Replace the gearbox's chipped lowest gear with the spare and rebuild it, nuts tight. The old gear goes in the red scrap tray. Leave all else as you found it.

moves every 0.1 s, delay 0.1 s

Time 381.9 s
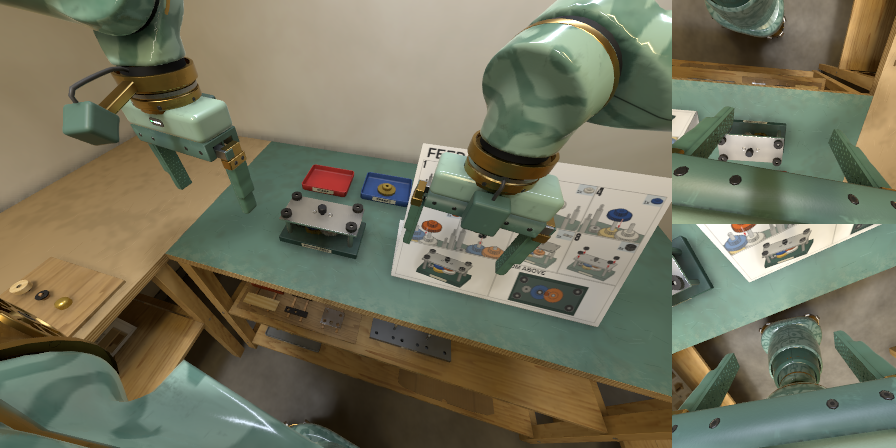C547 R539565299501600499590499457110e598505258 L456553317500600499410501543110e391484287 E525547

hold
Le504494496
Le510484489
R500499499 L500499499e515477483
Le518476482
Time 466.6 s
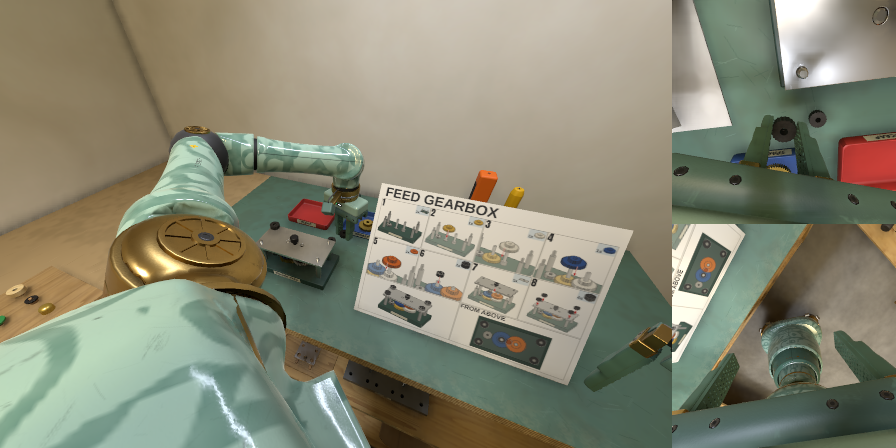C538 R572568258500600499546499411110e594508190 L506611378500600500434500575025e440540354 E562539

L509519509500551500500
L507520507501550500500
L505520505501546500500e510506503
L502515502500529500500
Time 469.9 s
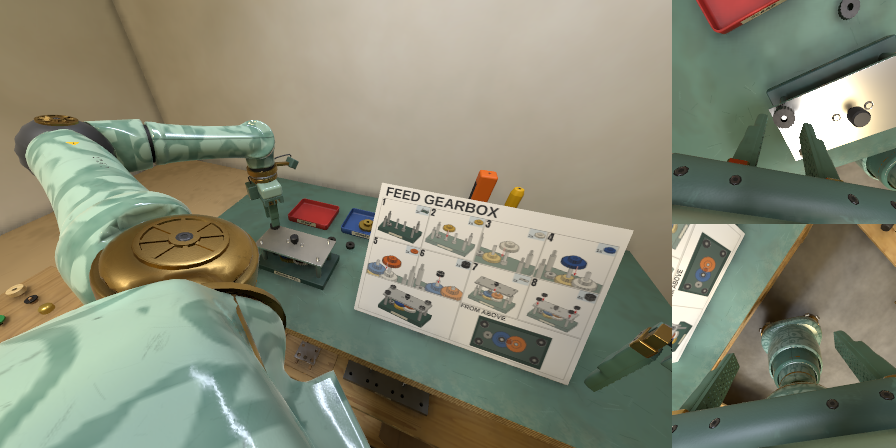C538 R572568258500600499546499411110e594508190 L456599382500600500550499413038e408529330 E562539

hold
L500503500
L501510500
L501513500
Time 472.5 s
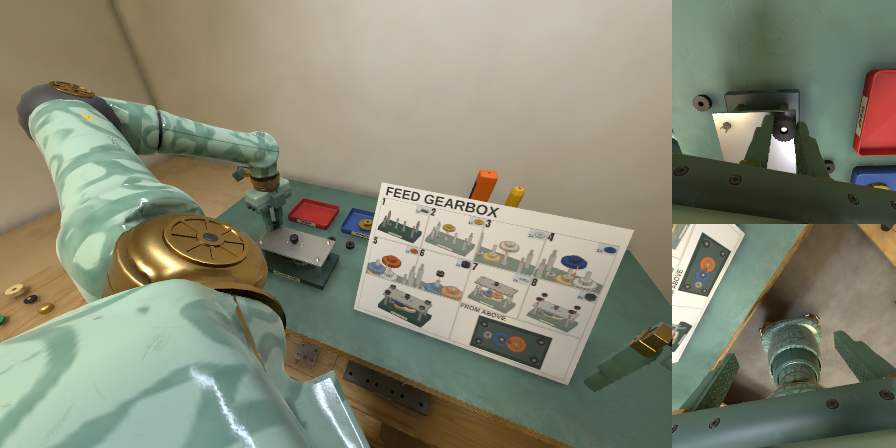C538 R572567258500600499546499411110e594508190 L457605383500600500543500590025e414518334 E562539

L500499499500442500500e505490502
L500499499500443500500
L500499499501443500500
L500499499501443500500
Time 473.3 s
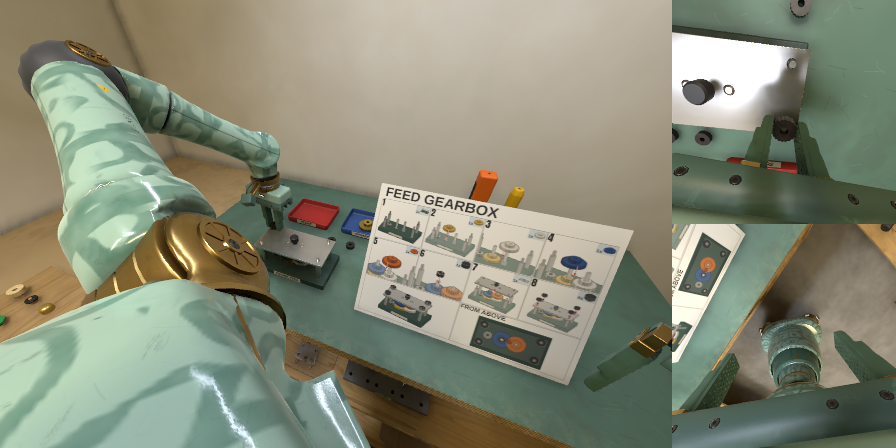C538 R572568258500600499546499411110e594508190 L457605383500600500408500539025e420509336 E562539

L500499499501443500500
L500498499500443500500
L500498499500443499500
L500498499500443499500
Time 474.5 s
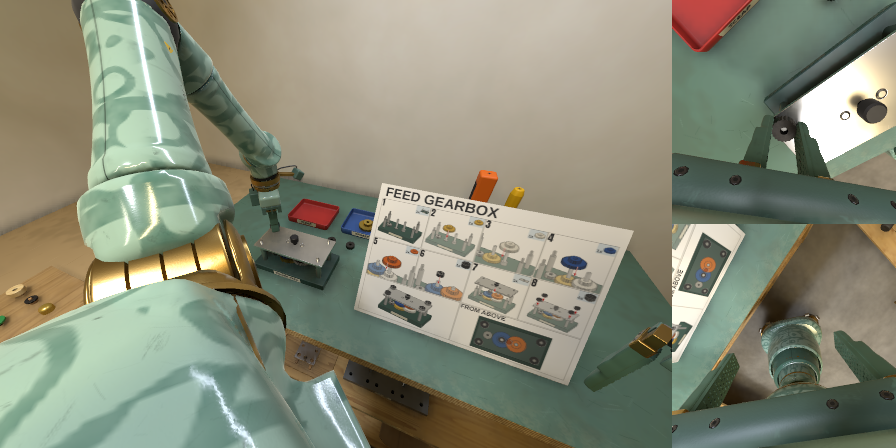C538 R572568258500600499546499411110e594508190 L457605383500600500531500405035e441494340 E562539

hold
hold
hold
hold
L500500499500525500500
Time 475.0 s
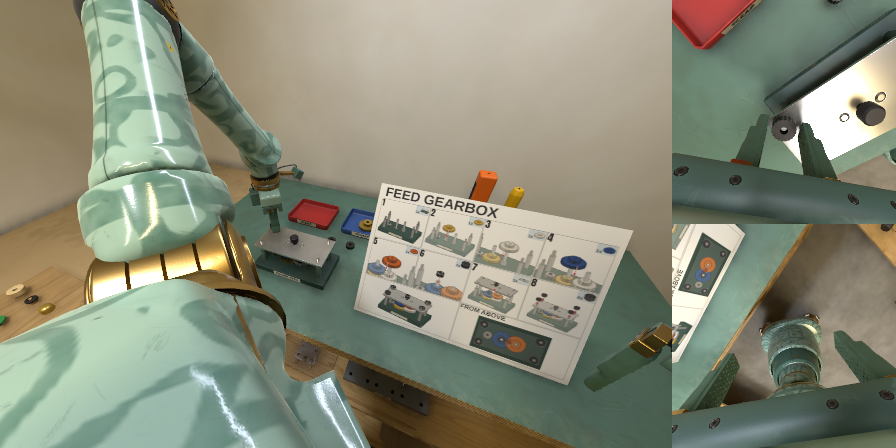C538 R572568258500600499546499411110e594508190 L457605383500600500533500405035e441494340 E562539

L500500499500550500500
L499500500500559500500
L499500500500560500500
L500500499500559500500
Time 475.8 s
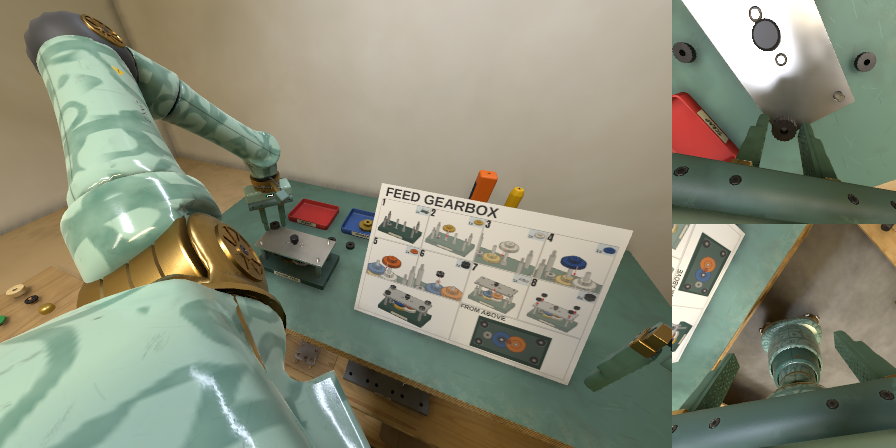C538 R572568258500600499546499411110e594508190 L457605383500600501404500471035e425503337 E562539

L499500500499559500500
L499499500500559500500
L500500499500560500500
L500500499500560501500
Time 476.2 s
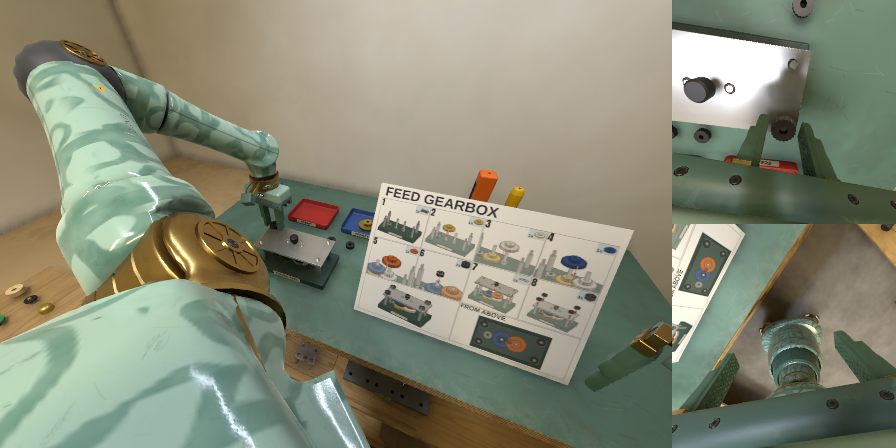C538 R572568258500600499546499411110e594508190 L457605383500600500417500556035e419510335 E562539

L500500500500559501500e491515498
L500500500499559500500
L500499500499559500500
L500499499500559500500
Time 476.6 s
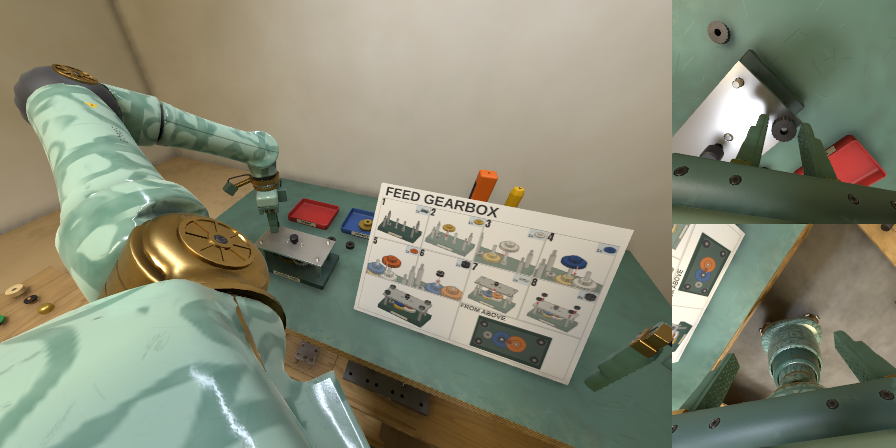C538 R572568258500600499546499411110e594508190 L457605383500600500493500600035e415516334 E562539

L500500499500560500500e494511498
L500500500500560500500
L499500500500556501500e494512498
L499500500500541501500
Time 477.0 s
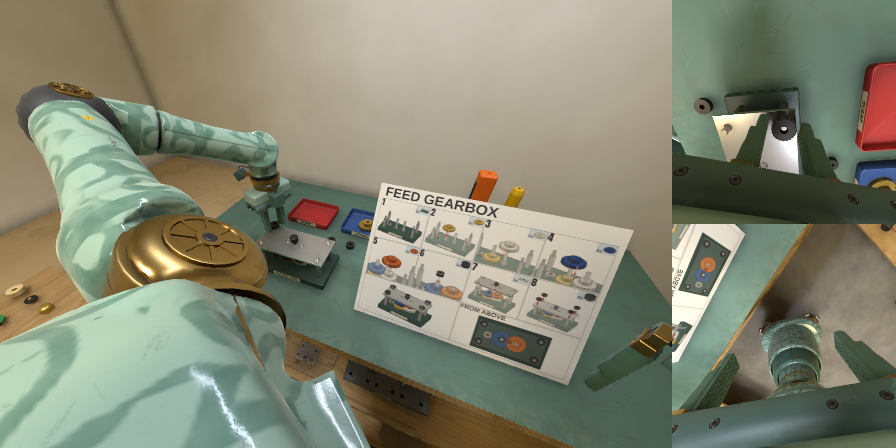C538 R572568258500600499546499411110e594508190 L457605383500600500573500568035e413520333 E562539

L500499500500524500465
L500499500500511500500
hold
hold
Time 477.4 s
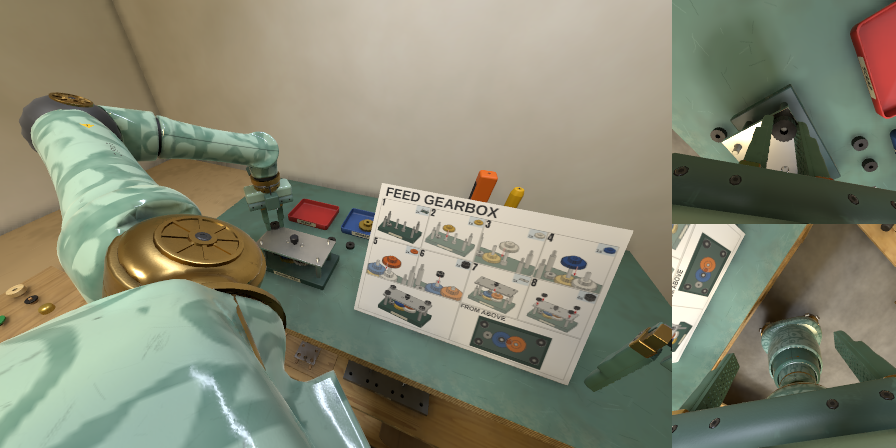C538 R572568258500600499546499411110e594508190 L457605383500600500591500541026e412523333 E562539

L500499499500495500500
L500499499501475500500
L500499500501453500500
L500499500500442499500e504491501
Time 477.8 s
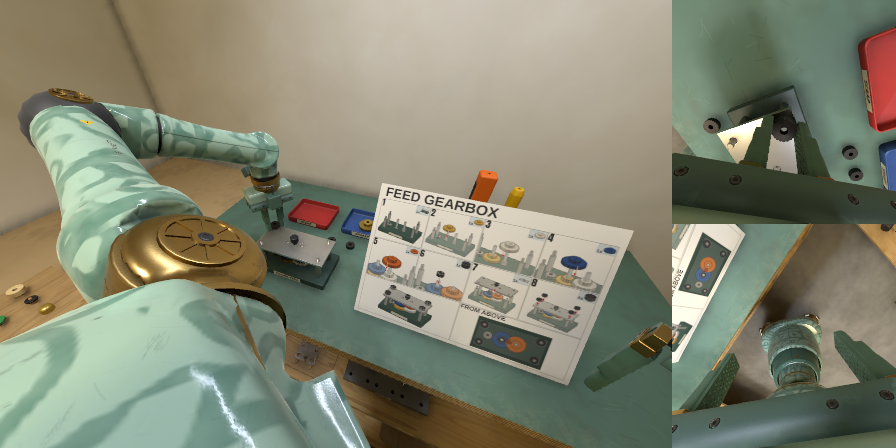C538 R572568258500600499546499411110e594508190 L457605383499600500570500571026e413520334 E562539

L500499500500440499500
L500499500501440499500
L500499499501441500500e505489501
L500499499501441500500
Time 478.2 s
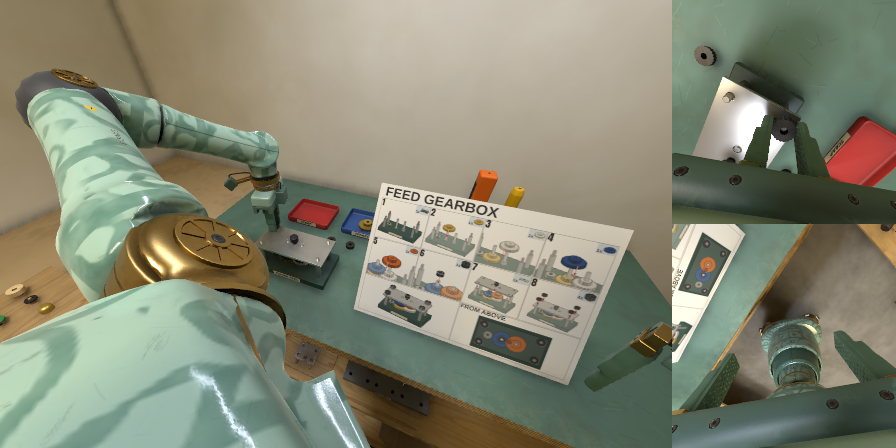C538 R572568258500600499546499411110e594508190 L457605383500600500499500600026e414517334 E562539

L500499499501440500500
L500499499501440500500
L500499499501441500500e508488502
L500499499500441500500
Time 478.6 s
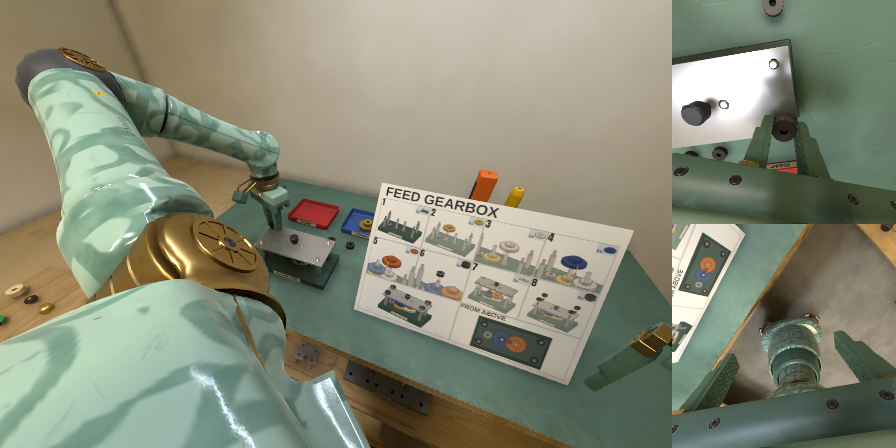C538 R572568258500600499546499411110e594508190 L457605383500600500421500562026e418511335 E562539

L500499499500440500500
L500499499501440500500
L500498499501440500500
L500498499500440500500
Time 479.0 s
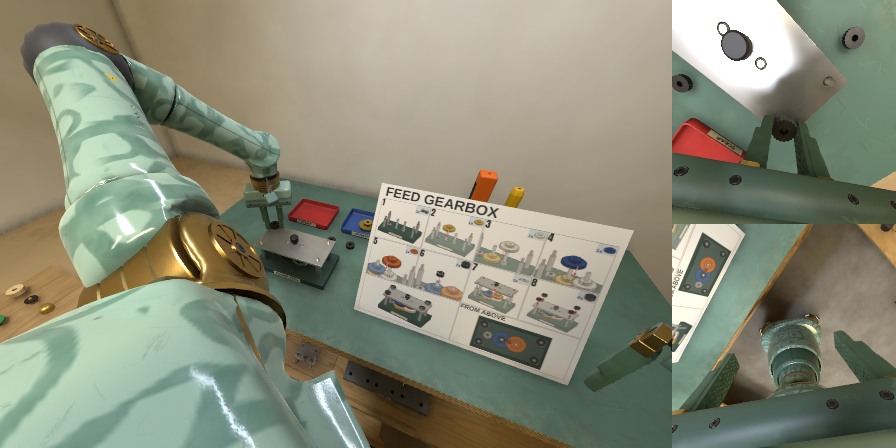C538 R572568258500600499546499411110e594508190 L457605383500600500406500466026e425504337 E562539

L500498499500441499500e515487503
L500498499500441499500
L500498499501441500500
L500498499501440500500
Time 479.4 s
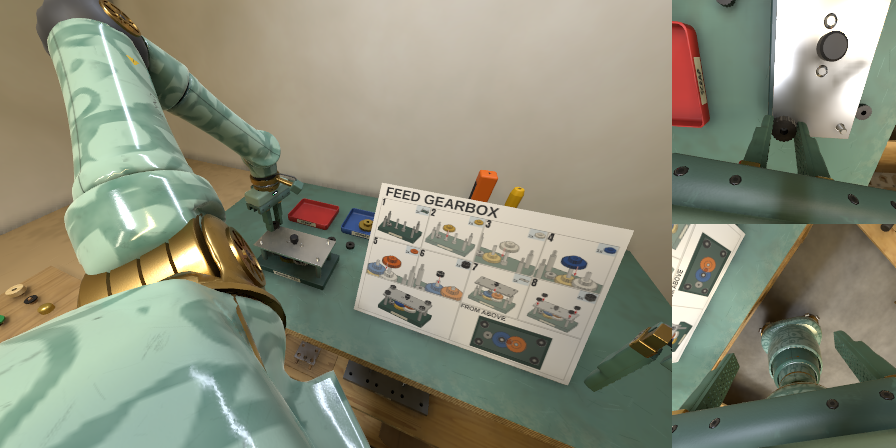C538 R572568258500600499546499411110e594508190 L457605383500600500458500409026e430500338 E562539

L500498499501443500500
L500498499501459500500
L500498500501477500510
L500498500500490500500
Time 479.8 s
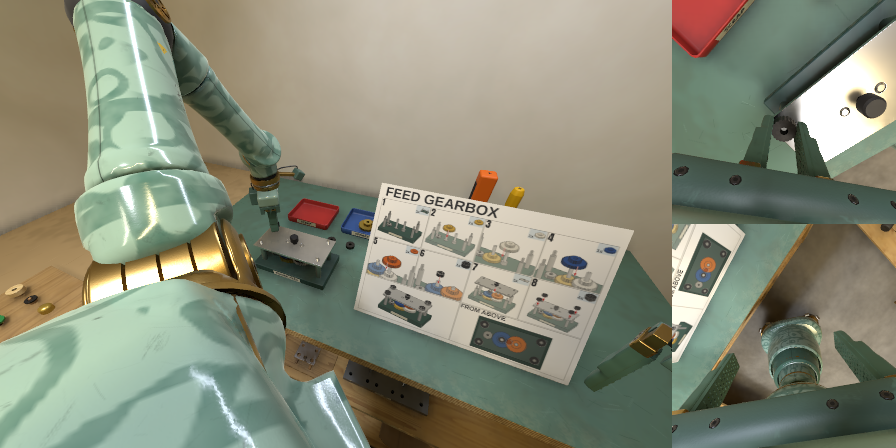C538 R572568258500600499546499411110e594508190 L457605383500600500527500404026e439494339 E562539

hold
L499500500501500500500
L499500500
hold
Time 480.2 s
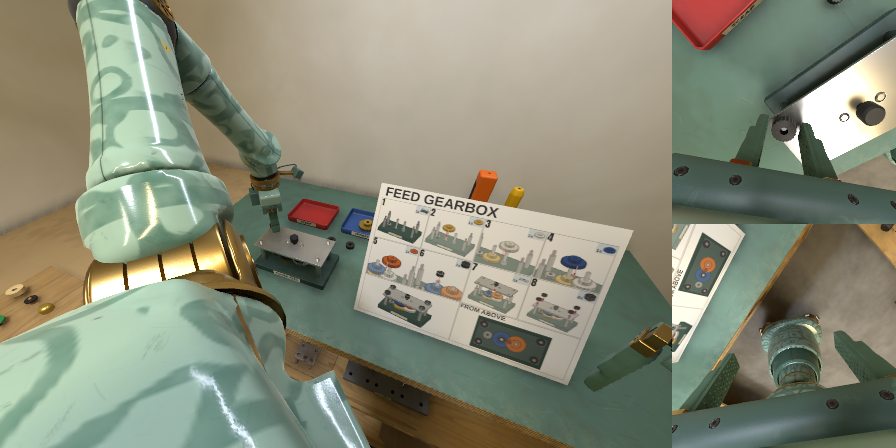C538 R572568258500600499546499411110e594508190 L457605383500600500532500405036e440494339 E562539

L500499499
hold
hold
L499500500500525500500
L499500499499550500500
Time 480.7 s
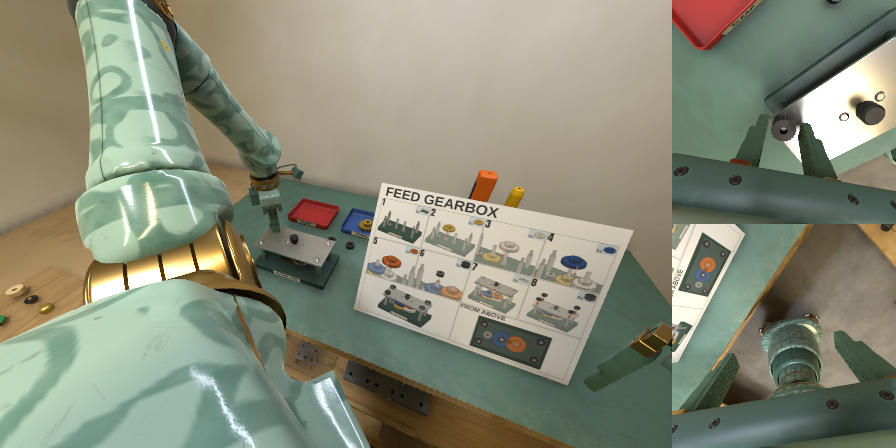C538 R572568258500600499546499411110e594508190 L457605383500600500528500404036e440494339 E562539

L500500499499558500500
L500500500500559500500
L500500500500559500500
L500499500500560501500
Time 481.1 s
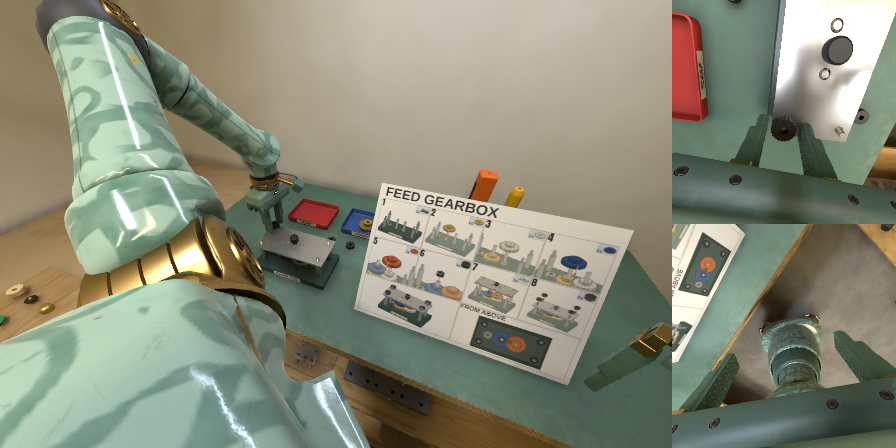C538 R572568258500600499546499411110e594508190 L457605383500600500435500424036e428501337 E562539

L499500500500560501500
L500500500500559500500
L500500499500559500500
L500499499500559501500e486516496
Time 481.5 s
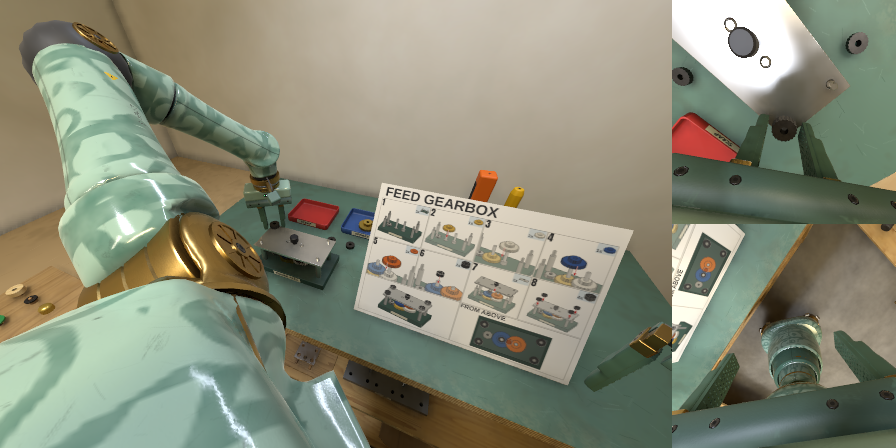C538 R572568258500600499546499411110e594508190 L457605383500600500400500504036e421507336 E562539

L500499500499559501500
L500500500499559500500
L499500500500559500500
L499500499500560500500
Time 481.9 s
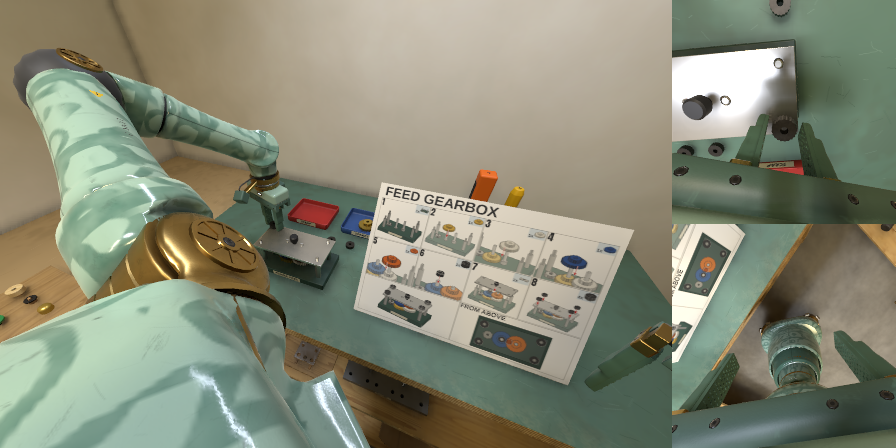C538 R572567258500600499546499411110e594508190 L457604383500600500432500573036e417512335 E562539

L500500499500560501500e492514498
L500500500500559501500
L500500500500559500500
L500499499500560500500
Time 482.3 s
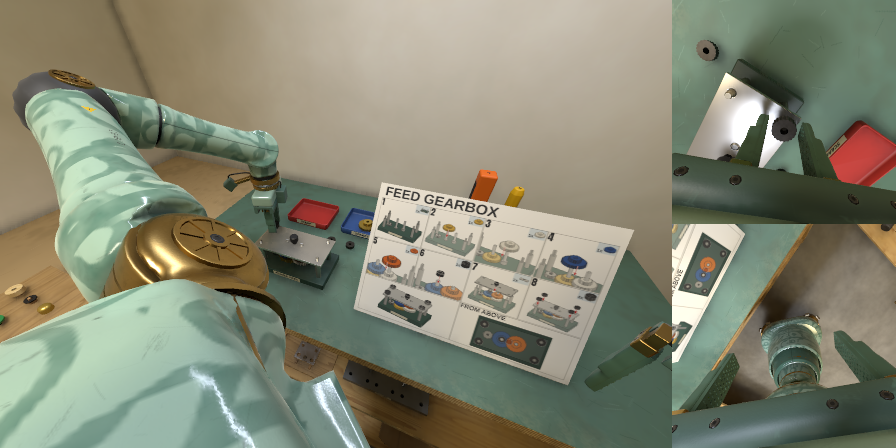C538 R572567258500600499546499411110e594508190 L457604383500600500515500599036e414517334 E562539

L500499499500560500500e494513498
L500500500500556501500
L500500500500541501500
L500499500500524500465
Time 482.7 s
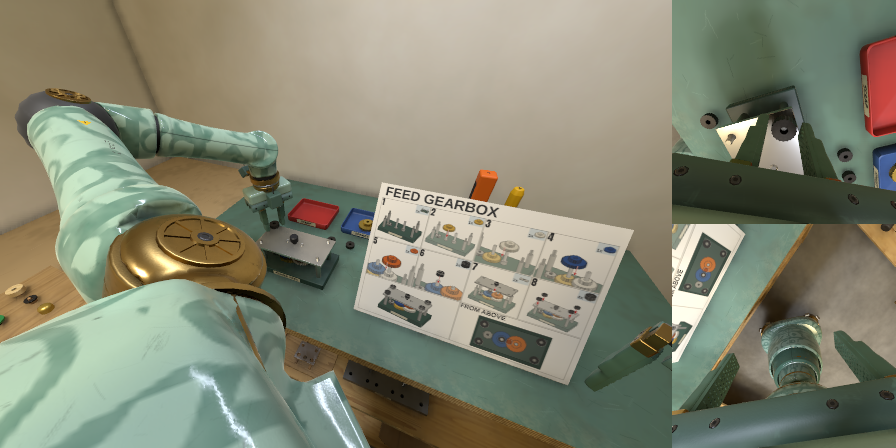C538 R572567258500600499546499411110e594508190 L457604383500600500584500554036e412522333 E562539

L499499499500510500500
L500500500500503500500
hold
L500499500500495500500
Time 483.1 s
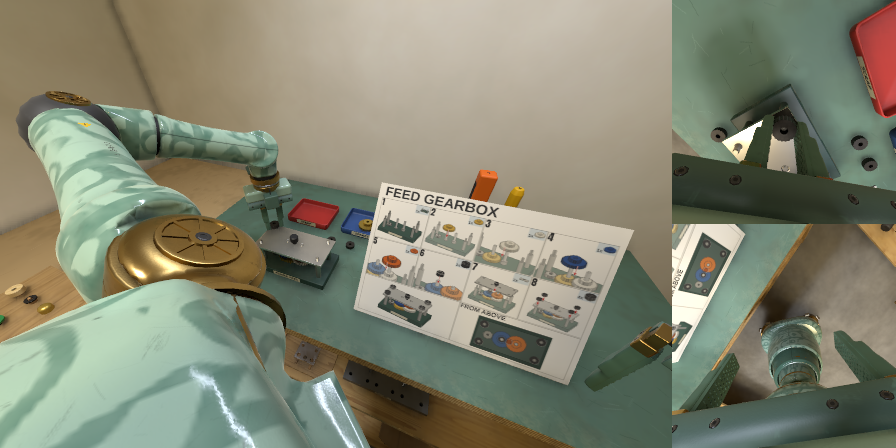C538 R572567258500600499546499411110e594508190 L457604383500600500591500541025e411523333 E562539

L500499500500474500500
L500499500500453500500e502493501
L500499500500443500500
L500499500501441499500
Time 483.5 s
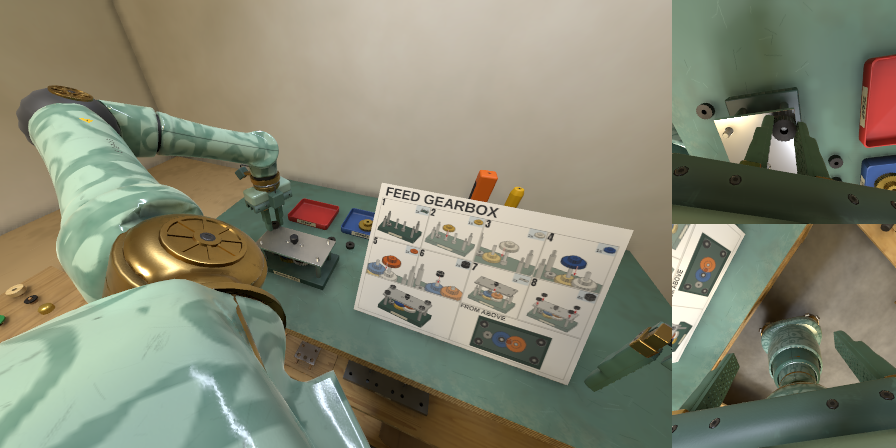C538 R572568258500600499546499411110e594508190 L457605383500600500562500578025e412521333 E562539

L500499500501440500500
L499499500500440500500e505490501
L499499499501440500500
L499499499501441500500
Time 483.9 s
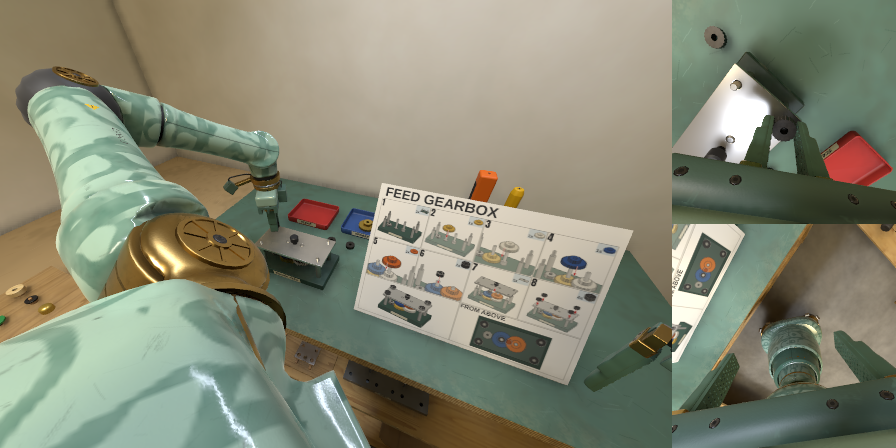C538 R572568258500600499546499411110e594508190 L457605383500600500477500597025e415516334 E562539

L500499499500441500500
L500499499500440500500e508489502
L500499499501440500500
L499499499501441500500
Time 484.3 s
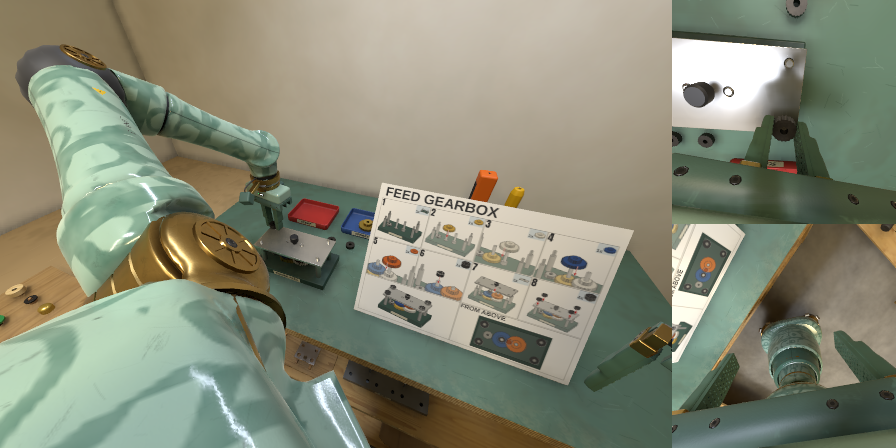C538 R572568258500600499546499411110e594508190 L457604383500600500409500542025e418511335 E562539

L499499499501441500500
L500499499500440500500
L500499499500440500500
L500499499501441500500e514486503
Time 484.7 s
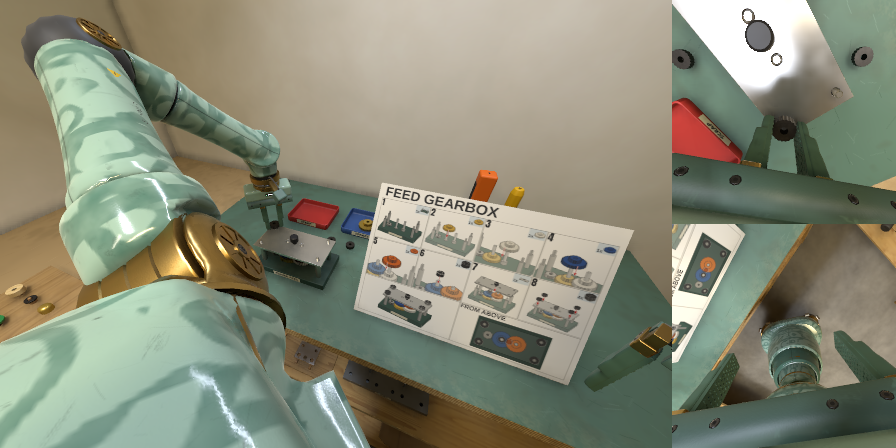C538 R572568258500600499546499411110e594508190 L457604383500600500416500446025e426503337 E562539

L500499499501441500500
L500499499500440499500
L500499499500440499500
L500498499501444500500
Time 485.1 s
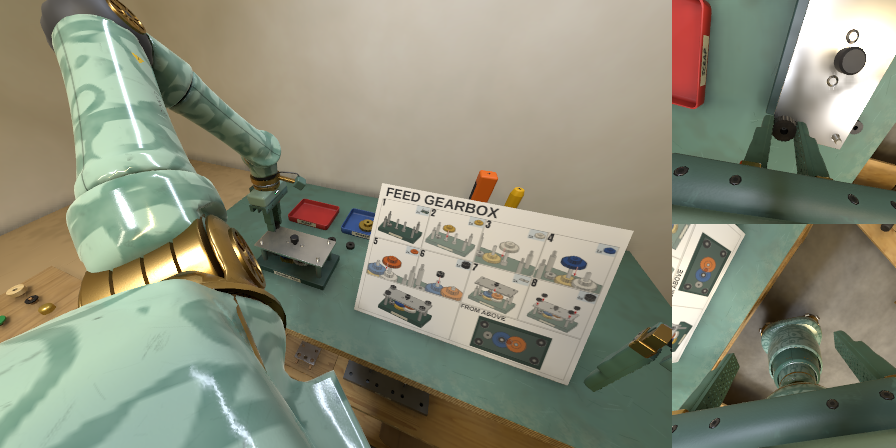C538 R572568258500600499546499411110e594508190 L457605383500600500479500402025e431499338 E562539

L500498499501459500500
L500498500501476500510
L500498500501490500500
hold
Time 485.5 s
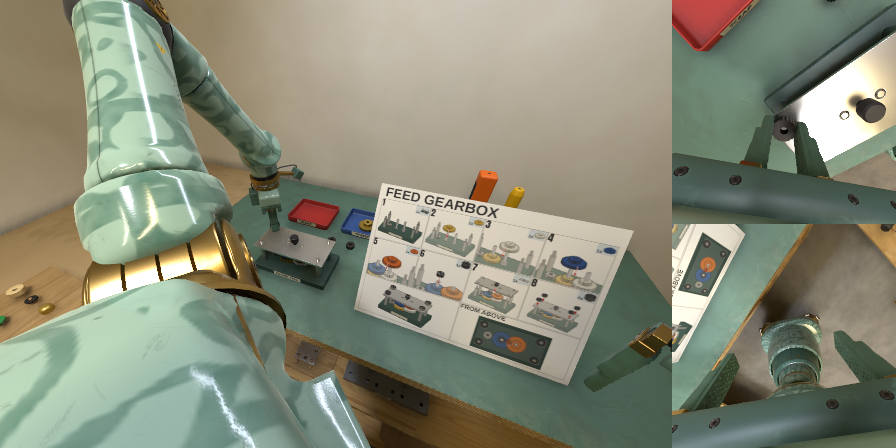C538 R572568258500600499546499411110e594508190 L457605383500600500532500405035e439494339 E562539

L500500499500500500500
hold
hold
L499499500
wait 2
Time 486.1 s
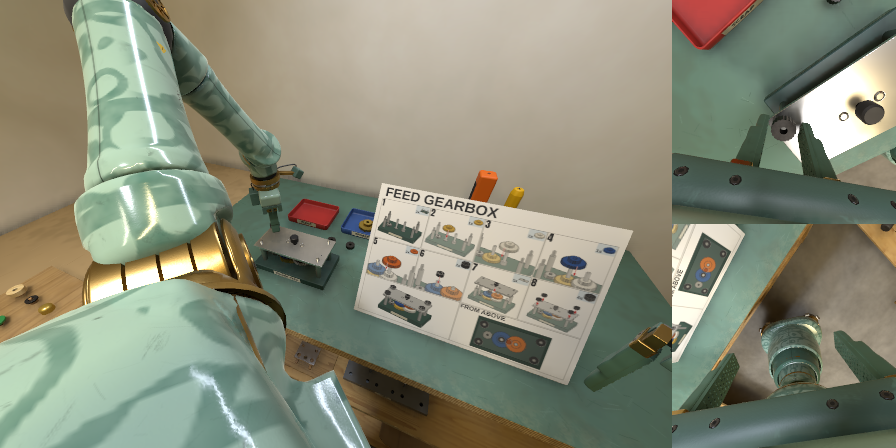C538 R572568258500600499546499411110e594508190 L457605383500600500532500405035e439494339 E562539

L500500500500525500500
L500500499500550500500
L499500499500559500500
L499499500500559501500
